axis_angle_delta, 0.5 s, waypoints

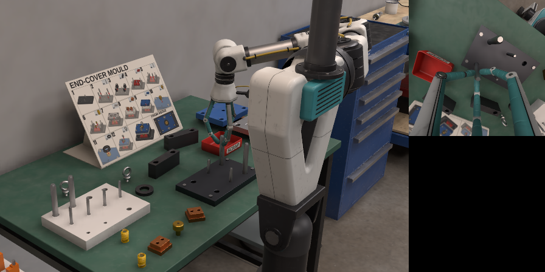R 479 -429 955, 0 0 -100, 1 100 0, 10, tips 0 -10 198, 12 7 199, -9 5 199. Base. Camera -461 926 1735, 54 -73 -42, -79 -61 3

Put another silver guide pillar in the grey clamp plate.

position: 0.0 0.0 0.0; rotation: 0.55 0.84 0.01 0.1; gripper: 1.5; thumb: 0.0 -0.3 0.0; index: 0.2 0.1 0.0; middle: -0.1 0.1 0.0
base: 0.0 0.0 0.0
